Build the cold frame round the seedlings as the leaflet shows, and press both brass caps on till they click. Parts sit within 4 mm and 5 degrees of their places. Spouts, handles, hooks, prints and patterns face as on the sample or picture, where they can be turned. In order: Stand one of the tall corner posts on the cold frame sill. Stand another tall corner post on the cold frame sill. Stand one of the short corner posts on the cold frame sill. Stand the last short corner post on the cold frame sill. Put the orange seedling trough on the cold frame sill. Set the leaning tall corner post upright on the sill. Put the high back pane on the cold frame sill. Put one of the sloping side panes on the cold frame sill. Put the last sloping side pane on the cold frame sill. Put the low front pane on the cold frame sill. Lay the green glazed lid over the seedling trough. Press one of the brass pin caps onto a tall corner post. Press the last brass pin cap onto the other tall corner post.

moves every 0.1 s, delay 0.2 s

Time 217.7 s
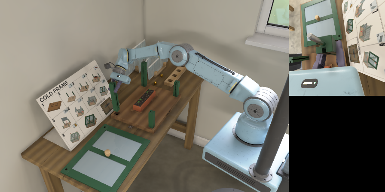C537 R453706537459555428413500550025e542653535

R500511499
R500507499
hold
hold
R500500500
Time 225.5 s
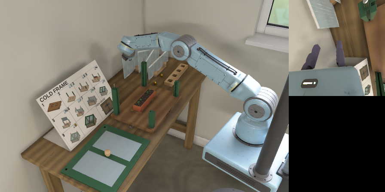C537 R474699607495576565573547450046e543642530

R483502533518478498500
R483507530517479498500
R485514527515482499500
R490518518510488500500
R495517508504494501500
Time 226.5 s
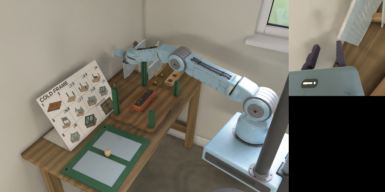C537 R463708630461546580586549514046e542661537

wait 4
R501503504
R502506508500501499500
R504511512499502498500
R505512514499502498500
R505511513
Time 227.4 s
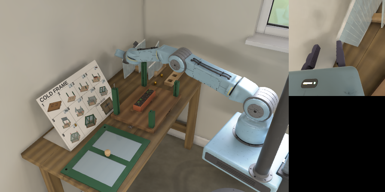C537 R464709631461546580586549513046e542663538

R503508510500501499500
R501505506500501500500
R501503504
R501501502
hold
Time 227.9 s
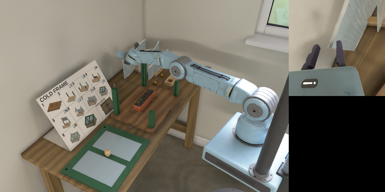C537 R466714637464548580587548510046e545677543

hold
R500500500500500500460
R500500500500500500460
R500500500500500500460
R500500500500500500468
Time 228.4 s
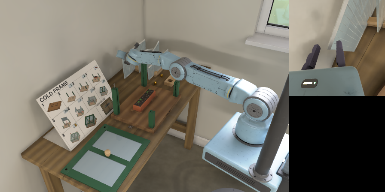C537 R466714637464548580587548510043e545677543

R500500500
hold
R499501500
R496501496500499500500
R492501490499499500500
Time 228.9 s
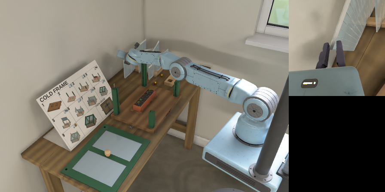C537 R466714637466548581588547509019e544677543

R486500481498500500500
R482499474498500501500
R480499470498501501500
R480499470498501500500
R479499470497501500500
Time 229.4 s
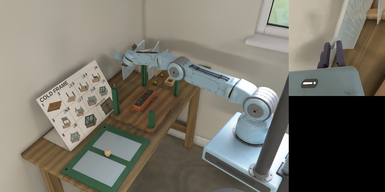C537 R462715628469551580589545505016e540673537

R480499471497501500500
R484499478
R488499485499499501500
R493500492
R496500497
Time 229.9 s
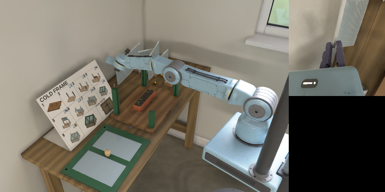C537 R453715614474556579590544499012e535675530

hold
hold
R498500501500499500534
hold
hold
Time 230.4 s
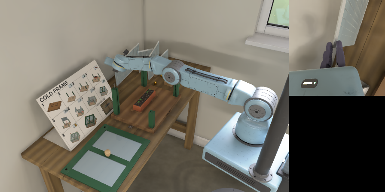C537 R453715613474556579590544499011e534674529

hold
hold
hold
R500499500
R502496499
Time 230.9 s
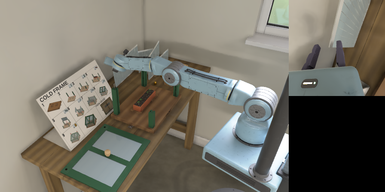C537 R452715613473556578590544499046e534676530

R506492500500500501500
R511490509496498505500
R515490520492497509500
R517492528490496511500
R514493527491496511500
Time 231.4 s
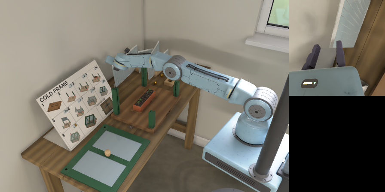C537 R455711615469557576587548499046e538663533

R510495521493497508500
R506497514495498505500
R503499506
hold
hold
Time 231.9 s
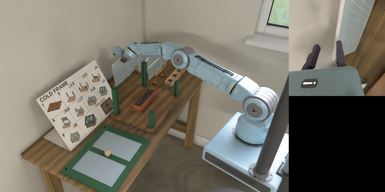C537 R461709626457561567580560497046e546662543

hold
hold
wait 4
R497504497500501500500
R496508496499502500500
R498514501
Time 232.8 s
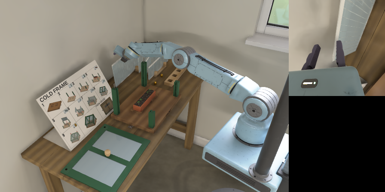C537 R461709627457561566580561496046e547662543

R502517508
R503517510
R501512507
R501507504
R501504503500500500460
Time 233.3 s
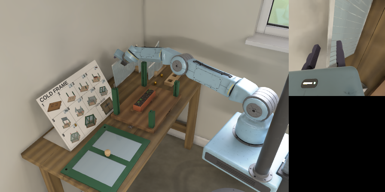C537 R461716629458562566579560495046e545671543

R500502502500500500460
R500501500500500500460
R500500500500500500463
hold
hold
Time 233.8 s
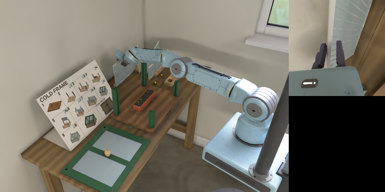C537 R462717629458562566580560494025e545676544

R498501500
R497498497
R495494494500500499500
R495490490500502498500
R496488488499504497500
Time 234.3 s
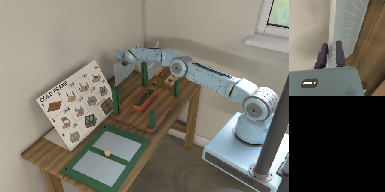C537 R462716628461564566581558491021e544674543

R501488490499505497500
R503491492498505497500
R504492493498506498500
R505492493498506498500
R505487494499505498500
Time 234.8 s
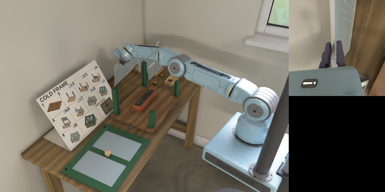C537 R464712622475570566583551477012e541670539

R505480493499504498500
R504473485498503497500
R503468476497502496500
R504462466495502495500e504453487
R505459458494502493500e504454483
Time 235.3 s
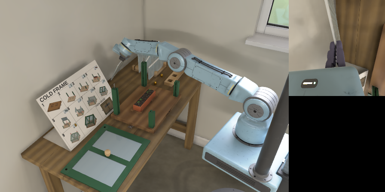C537 R466703616483574565583546469003e541661536

R506456454493503493500
R506458453493503493500
R507458454493503492500
R508457453493503492500
R507458453493503493500
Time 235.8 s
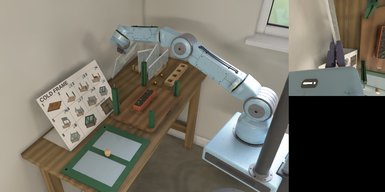C537 R469681594495582557586532461003e543638526

R508456452493503493500
R508457453493503492500
R508460455493503492500
R504472460494502494500
R500486469495502495500
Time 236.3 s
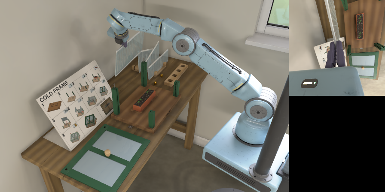C537 R473656566511589544587513453003e541626511

R496501484
R493511495
R496509501
hold
hold
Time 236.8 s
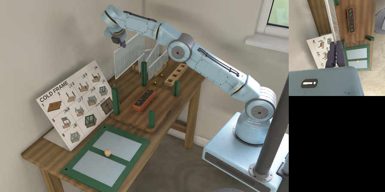C537 R472655558515590540587507451003e537630508

hold
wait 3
R499505501498500499500
R498511501497500499500
R497517501497500499500
R498518501498500498500
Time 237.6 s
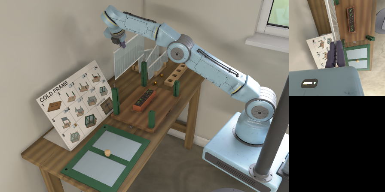C537 R472655558515591539587506451003e536634509

R497518502499500498500
R496518502499500498500
R499512501
R499509501499500499500
R499507500
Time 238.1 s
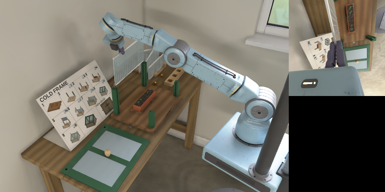C537 R470666559518592535587501451003e533640511

R499507500
R500504500
hold
hold
hold
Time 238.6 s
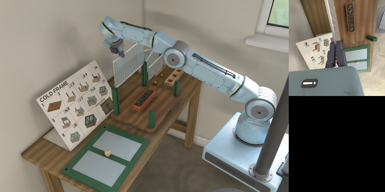C537 R470669559519592535587501451003e533640511

hold
R500506500
R500513500
R500522500
R500528500
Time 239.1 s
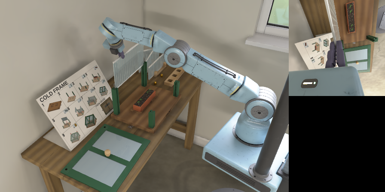C537 R469672559519592535587500451003e534638511

R500533499
R500532500
R500532500
R500533500e500504507
R500533500
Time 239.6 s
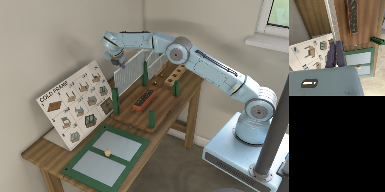C537 R469687559519592535587500451003e536636512

R500533500
R500531500
R500527500
R501519500
R501512500
